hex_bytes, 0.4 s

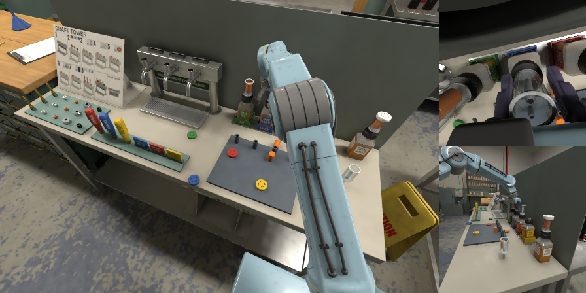R 190 490 673, 16 93 34, 91 0 -42, 40. Base. Camera 1472, 0 77 64, 100 0 0

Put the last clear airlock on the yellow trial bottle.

8067E95E0800800800711800800800
